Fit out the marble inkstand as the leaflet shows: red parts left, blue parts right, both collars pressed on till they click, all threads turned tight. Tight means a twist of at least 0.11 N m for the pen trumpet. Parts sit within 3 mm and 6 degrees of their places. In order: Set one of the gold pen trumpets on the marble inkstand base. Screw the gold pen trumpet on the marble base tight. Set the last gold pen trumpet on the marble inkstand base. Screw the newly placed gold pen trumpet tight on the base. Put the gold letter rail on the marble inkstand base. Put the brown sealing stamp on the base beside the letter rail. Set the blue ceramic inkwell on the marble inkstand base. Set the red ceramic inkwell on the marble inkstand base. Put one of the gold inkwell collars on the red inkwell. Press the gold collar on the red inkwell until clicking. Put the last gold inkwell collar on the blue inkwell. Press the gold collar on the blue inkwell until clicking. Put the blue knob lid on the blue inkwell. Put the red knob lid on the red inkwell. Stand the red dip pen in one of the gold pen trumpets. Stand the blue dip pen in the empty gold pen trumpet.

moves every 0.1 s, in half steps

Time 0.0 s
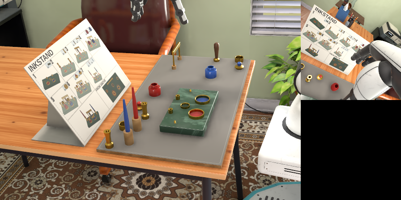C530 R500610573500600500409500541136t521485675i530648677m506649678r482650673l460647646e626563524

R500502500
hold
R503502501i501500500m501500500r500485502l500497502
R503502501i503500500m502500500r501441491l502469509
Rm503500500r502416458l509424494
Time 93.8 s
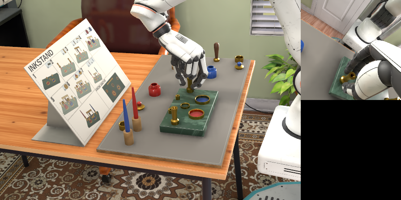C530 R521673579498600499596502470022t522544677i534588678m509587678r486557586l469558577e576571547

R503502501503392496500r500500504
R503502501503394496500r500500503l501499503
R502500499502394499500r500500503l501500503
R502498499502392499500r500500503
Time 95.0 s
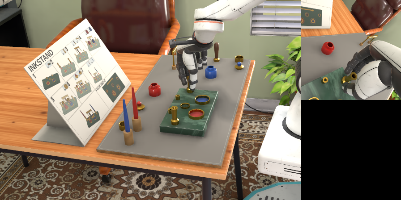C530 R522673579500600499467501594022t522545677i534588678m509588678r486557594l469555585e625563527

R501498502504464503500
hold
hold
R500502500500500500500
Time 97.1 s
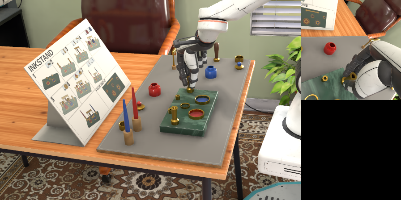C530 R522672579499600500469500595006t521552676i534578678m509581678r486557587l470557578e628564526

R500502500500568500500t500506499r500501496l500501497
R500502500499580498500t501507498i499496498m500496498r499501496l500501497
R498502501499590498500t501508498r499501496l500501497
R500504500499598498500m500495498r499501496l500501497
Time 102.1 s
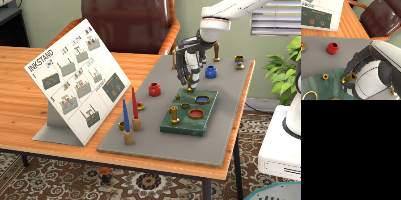C530 R522672579499600500457499590017t521547676i534586678m509585678r486557594l470556584e630564525

Rt500504500m500496500
Rt500504500i500496500m500495500
Rt500504500
Rt500504500i500496500m499500500
Rt500499500i500496500m500501500
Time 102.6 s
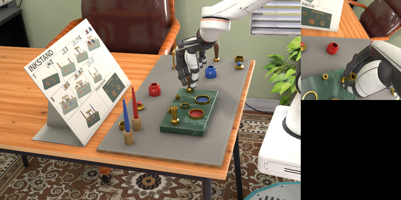C530 R522672579499600500457499590009t522551677i534581678m509582678r486557594l470556584e630564525

Ri500496501
Ri500496500
Rt500503499i500500499m500499499
Rt500507498i499499498m500497498r500501498l500500498
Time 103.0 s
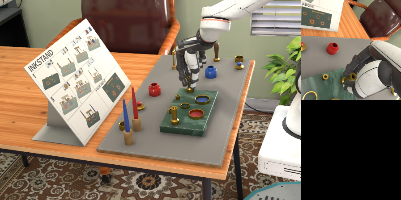C530 R521672579499600500457499590009t522550677i534578678m509583678r486557594l470556584e630564525

Rt500506499m500497499r500500496l500500496
R501502502500514500500r500500496l501500496
R501502502500536500500t500505499i500498500r500500496l501501496
R500502500500558500500t501506498i500497499r500500496l501501496
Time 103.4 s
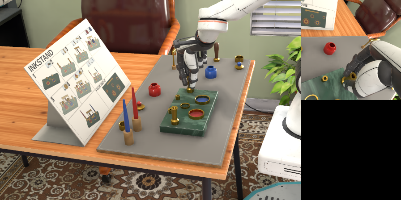C530 R522672579499600500469500595008t521552677i533579678m509582678r486557589l470556580e627563527

R500502500499574498500t501507498i499496499m499496498r500501496
R498504501499586498500t501508498r500501496l500501497
R498504501499596498500t501509498i499495499r500501496l500501497
R500502500499602498500r500501496l500501497
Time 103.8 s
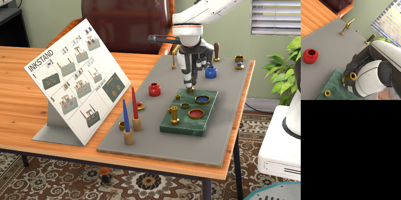C530 R521672579498600500532500595006t521552676i534579678m508581677r486558584l470558576e607562531

R501502502498602497500t501509497m500496498r500501496l500501497
R501504502496604497500t501510497i498494498m500495499r499501497
R501504502496604497500
R503504501497606499500m500496499r499502499l500501499
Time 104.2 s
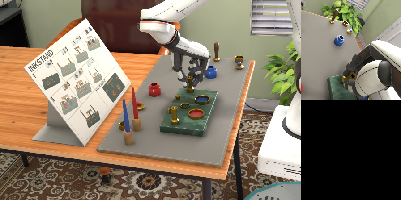C530 R521672580499600501590501544005t521553676i534578678m508580678r486559580l469559573e585566537

R502504499497606499500
R502504499496604500500
R502504499496602500500
R503502496497602502500
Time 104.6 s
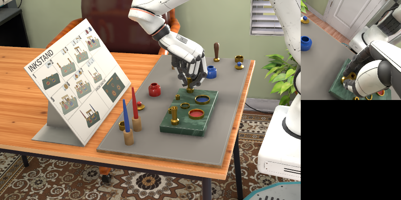C530 R521673580500600501594500466005t522553677i534579678m509580677r485560580l469560572e576571547

R503502496498598501500
R501502497497590502500
R501502497497576504500
R501502497498550505500
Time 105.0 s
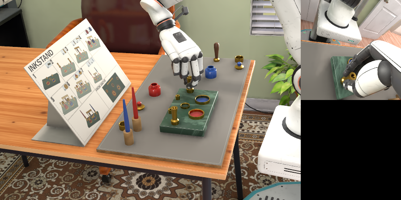C530 R521673580501600501552500415005t522552677i534578678m509579677r485560580l469560572e579571553

R500502496497522504500
R500502496499504503500t500511497m500499499r500501499
hold
hold
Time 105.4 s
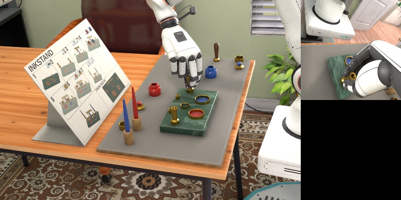C530 R521673580500600500543500410005t522552677i534578678m509579677r486561579l469560572e580571553

Rt500506498i499497499m500499500
R500502496499500503500t500500499i500499500r500499500
Rt500499500i500501500m500501500
R498502497501494502500t500499500i500502500m500502500
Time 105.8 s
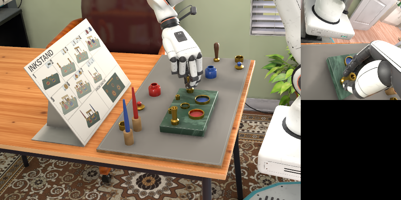C530 R521672580500600500543500410009t522550677i534579678m509580677r486560580l469560572e581571553

R498502497500472500500t500499500i500503500m500503500
R499502498500446500500t500498500i500503500m500503500
R500502500501424502500t500495499i500508499m500506500r500498503l501498505
R502504499501408502500i499508499r500498509l500498504
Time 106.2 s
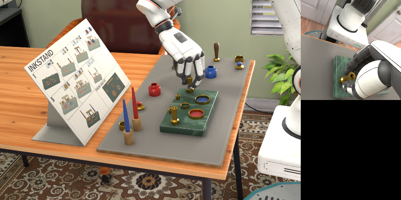C530 R521672580498600500578501437018t522546676i534585678m509585677r486558582l469558575e577572551

R502504499502400499500t499498500i500505500m500504501r500498507l501497508
R500502500502394499500i500501501l500499505
R500502500502394499500r500500503l500501504
R502502499503394498500i500499500r500500503l501500502
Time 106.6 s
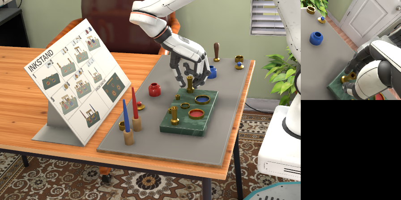C530 R521673579498600499600502510022t521545677i534588678m509588678r486557589l469557581e578569543

R502500499503392498500r500500503l501500502
R502500499502392499500r500500503
R503500501502394499500r500500503l500499502
R503500501503394501500r500500503
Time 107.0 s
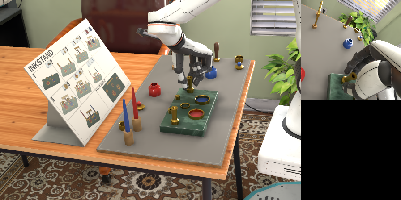C530 R521673579500600499562501579021t521545677i534588678m509588678r486557592l469556583e593564534

R502500499501396502500l501499501
R502500499501398502500l501499501
R502500499503402501500
R503500498501410502500
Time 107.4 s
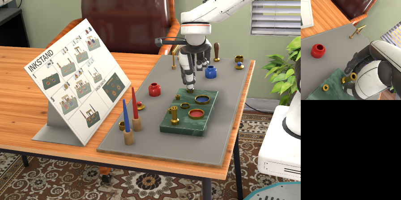C530 R521673579501600499491501600021t521545677i534588678m509588678r486557594l470555585e616562530

R503500498502424503500
R503500501502440503500
R500500500502466503500
R500500500
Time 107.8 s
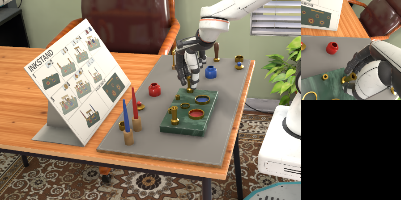C530 R521673579500600500457500590021t521545677i534588678m509588678r486557594l470555585e629564525

R500500500501498502500
hold
hold
Rt500503500i500497500m500497500
Rt500506500i500495500m500495500
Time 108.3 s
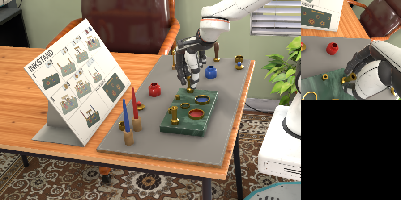C530 R521672579499600500457500590018t521547677i534587678m509586678r486557594l470555585e629564525

Ri500495500m500495500
Rt500505500i500494500m500495500
Rt500501500i500494500m500495500
Ri500494500m500495500
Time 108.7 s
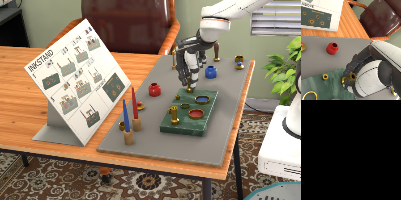C530 R522672579499600500457500590009t521550677i534579678m509581679r486557594l470555585e629564525

Ri500494499m500500499
Rt500503499i500499499m500498499
Rt501508498i499498499m500496498r500500498l500501499
Rt501510497m500495498r500500496l501500496
R500504500500504500500t501509498i499497499r500500496l501501496
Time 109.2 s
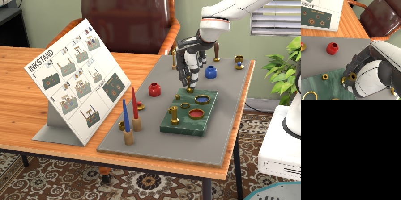C530 R522672579499600500457500590006t521552677i534578678m509580678r486557591l470556582e629564525

R500504500500524500500t501508498r500500496l501501496
R500502500500546500500m500495498r500500496l501501496
R500504500500568500500t501508498r500500496
R498504501499582498500t501509497i499496498r500501496l500501497
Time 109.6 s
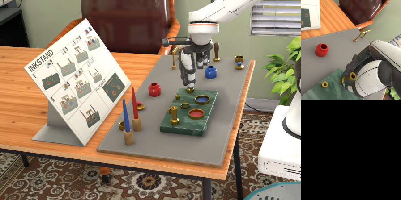C530 R522672579498600500496500600006t521552677i534578678m509580678r486557586l470557578e621563528

R498504501499592498500t501510497i499495498m499494497r500501496l500501497
R500504500499598498500r500501496l500501497
R500502500498602497500r499501496l500501497
R500502500496604497500m500495498
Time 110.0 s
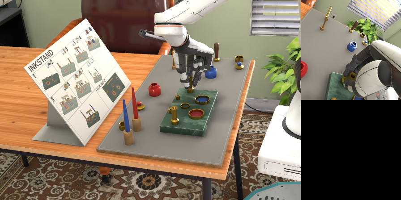C530 R521672579499600501566500575005t521552677i534578678m508579678r486558581l469558574e598563533

R500504500497604499500
R501504502497604499500r500502499l500501499
R501502502496602497500
R502502499497604499500
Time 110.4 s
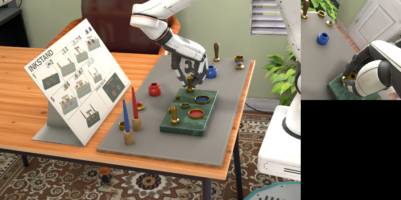C530 R521673580499600501600501504005t522553676i534578678m509579678r486560580l469559573e580569541

R502504499498604501500r499502499
R502502499497602502500
R502502499497596502500
R502502499497592502500
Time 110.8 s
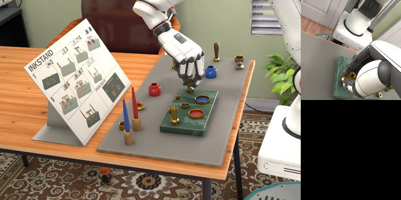C530 R521673580500600501575501434005t522553677i535578678m509579677r485561580l469560573e576572550

R501502497498580501500
R503502496499564503500
R501502497498536505500
hold
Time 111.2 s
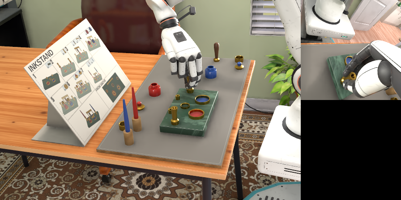C530 R521673580500600500542500409005t522552677i535578678m509578677r485561580l469560573e580571553

Rt499510497m500497499
R500502496
Rt499508498i498496499m500498500
Rt500503500i499499500m500499500
Rt500499500i500501500m500500499
Rm500501499
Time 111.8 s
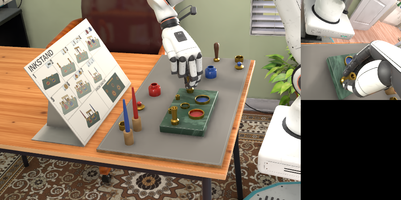C530 R521673580499600500542500409007t522551677i534579678m509579678r485561580l469560573e580571553

R501502497500494500500t500499499i500502499m500502499
R501502497500472500500t500498499i500502499m500504500
R500502500501444502500t500495500i500507500m500507501r500499502l500499502
R502502499503424501500t499494500i500508500m500507501r500500505l500500504
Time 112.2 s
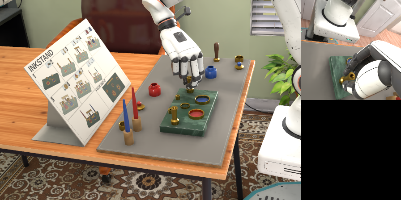C530 R521672580499600499560500420014t523548677i535583678m509583677r485561580l469559573e578571552

R502504499503408501500t499497500i499505500r500498505l500498505
R502504499502400499500r500497509l502497508
R502502499502396499500r500498507
R502502499503392498500t500501500r500499507l501500504
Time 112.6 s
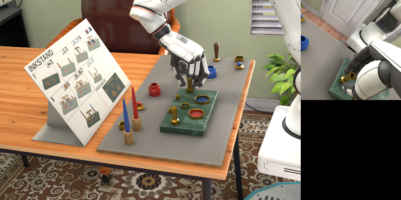C530 R521673579498600499598502480022t522544677i534588678m509587678r486557590l470556581e577570545

R500502500503392498500r500500503l500500503
R500500500502392499500r500500502
R503500501502392499500r500500501
R503500501503394501500l501499501
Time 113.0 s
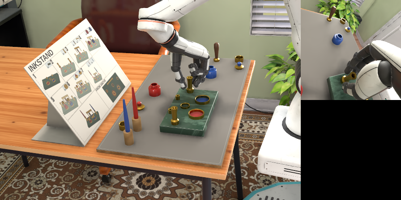C530 R521673579499600499582502557021t522545677i534588678m509588678r486558593l469556584e588565536

R502500499503394501500
R502500499503394501500
R503500501503396501500
R503500498503402501500
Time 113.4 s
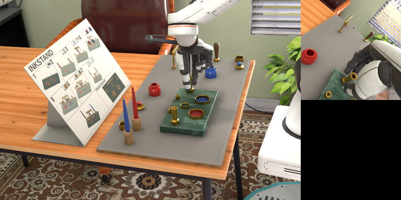C530 R521673579500600499518501598021t522545677i534588678m509588678r486557593l470555585e610562531

R503500498502410503500
R503500501502424503500
R503500501502438503500
R500500500504464503500
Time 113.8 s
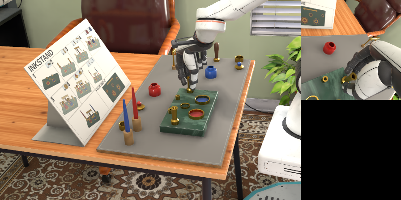C530 R522673579500600499462501592021t522545677i534588678m509588678r486557593l470555585e627563526

hold
R500500500501498502500
hold
hold
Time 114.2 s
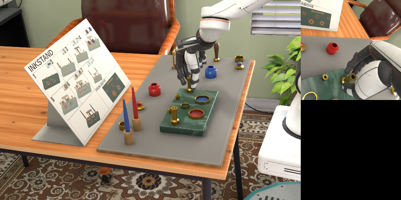C530 R521672580499600500457500590021t522545677i534588678m509588678r486557593l470555585e629564525

hold
hold
R502504499
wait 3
Rt500505500i500497500m500495500
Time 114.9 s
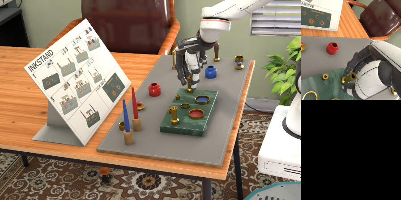C530 R522673579499600500457499590021t522545677i534588678m509588678r486557593l470555585e629564525

hold
Ri500496500m500495500
Rt499504500i500496500m500495500
Rt499504500m500495500
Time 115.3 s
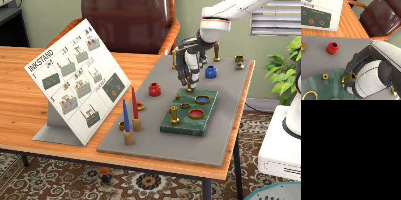C530 R522673579499600500457499590011t522550677i534584678m509582678r486557593l470555585e629564525

Rt500501500i500496500m500498500
Rt500499499i500496500m500500499
Ri500496500
Ri500496500
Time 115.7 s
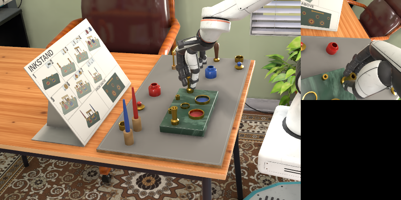C530 R522673579499600500457499590009t521550676i534579678m509581678r486557593l470555585e629564525

Rt500504499i499500499m500498499
Rt501508499i499499499m500496499r500500497l500501497
Ri499499499r500500496l501501496
R500502500500512500500i499497499r500500496
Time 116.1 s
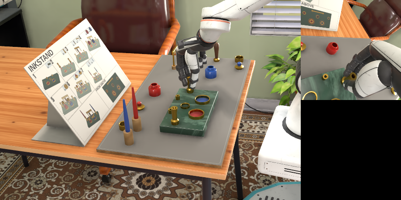C530 R522673579499600500458499591007t522552676i533580678m509581678r486557590l470556582e629564525

R500502500500534500500t500506498r500500496l501501496
R498504501499558498500m500496498r500500496
R498504501499576498500t500507498m500495498r500501496l501501497
R500502500499588498500t501508498i499496499r500501496l500501497
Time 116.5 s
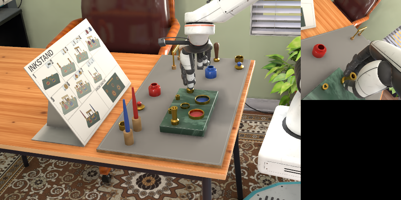C530 R522673579498600500505500600007t521552676i533580678m509580678r486558586l470557578e619562529

R500502500499596498500r500501496l500501497
R498504501499600498500r500501496l500501497
R500504500499604498500t502509497r500501496l500501497
R500504500496604497500l500501497
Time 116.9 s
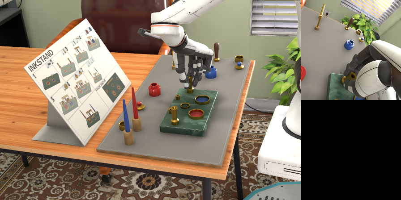C530 R521673579498600501573501568006t521552676i533580678m509580678r486559581l469559574e595564534

R500504500496606497500r499502498
R500504500496604497500
R502504499497604499500
R502502499498606501500
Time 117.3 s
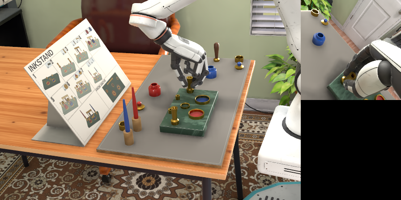C530 R521673580499600501600501495006t522552676i533580678m509579678r485560580l469559572e578569542

R502502499498606501500
R502502499497600502500
R502502499497596502500
R502502499497586502500
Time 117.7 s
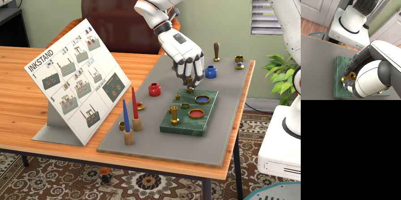C530 R521673580501600501568500427006t522552676i533580678m509579678r485560580l469559572e576572551

R503502496497574504500
R503502496498550505500
R501502497499522503500
R501500497499504503500
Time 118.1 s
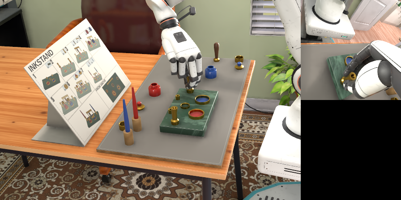C530 R521673580501600500543500410006t521551676i533579678m509579677r485560580l469559572e580571553

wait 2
R500502496t500505499i500498499m500499499
Rt499500500i500500501m500499500
Rt500499500i500501500m500501500
R501502497501496502500t500499500i500502500m500502500
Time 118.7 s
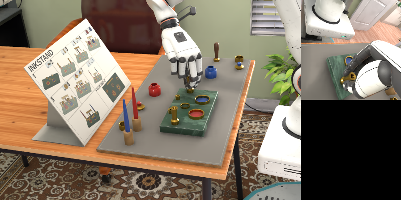C530 R521673580500600500543500410009t521549677i534580679m509579678r485560580l469559572e580571553

R501502497501474502500t500499499i500502499m500503500
R502502499500446500500t500498500i500503500m500504500
R500502500500426500500t500495500i500506500m500507500r500500504l501498504
R500502500500412500500r500498505l500498504
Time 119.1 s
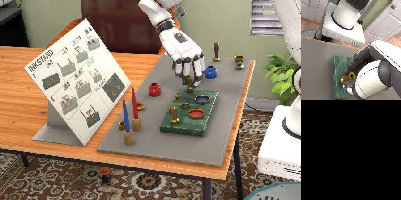C530 R521673579499600499571501430015t521547676i534584678m509584677r485560581l469559573e577572551

R502504499502404499500t500498500r501496506l501497508
R502504499502398499500r500498508l500499505
R502502499502396499500l501500505
R502500499503396498500r500501505l501500502
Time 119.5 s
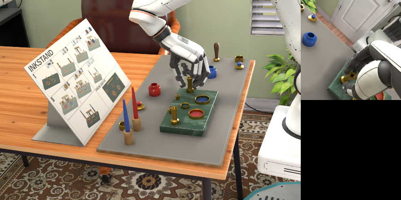C530 R521673579499600499600501497021t521545676i534587678m509587677r486557590l469556581e578570543

R502500499504394500500r500500503l501500502
R502500499503396501500r500500503l500500502
R503500501502396499500l500500502
R503500501502396499500r500500501
